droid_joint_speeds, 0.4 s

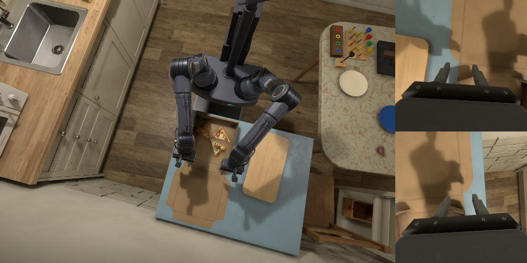R joints -21 39 -12 76 -22 46 22, 638 -136 935, 43 0 -90, 0 -100 0, 53. L joints -15 40 2 75 -35 50 31, 637 115 933, 42 0 -91, 0 -100 0, 54. Torso joints 420. Base. Camera 647 -54 1969, -19 -5 -98, -24 97 0

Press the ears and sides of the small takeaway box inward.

[0.02, 0.09, -0.03, 0.13, -0.03, -0.22, 0.06, 0.52, 0.02, 0.09, -0.06, 0.11, -0.05, -0.21, 0.08, 0.51, 0.000, 0.000, 0.000, 0.000]
